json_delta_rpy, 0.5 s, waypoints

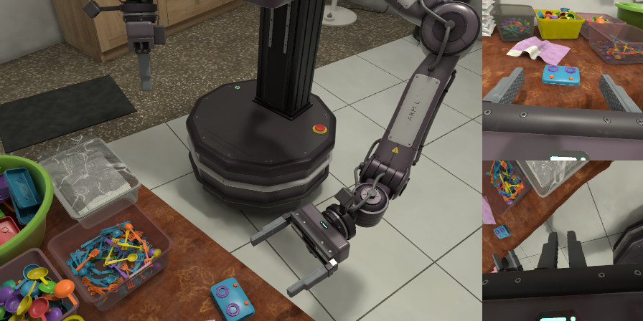R 485 73 219, 25 27 -93, -55 -75 -37, 13. L 548 470 57, 94 -30 -17, -30 -95 0, 105. Camera 873 673 647, -55 -48 -68, -67 74 2

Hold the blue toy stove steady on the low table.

{"right": {"position": {"x": 0.0, "y": 0.2, "z": -0.5}}, "left": {"position": {"x": 6.9, "y": -2.3, "z": -11.8}}}
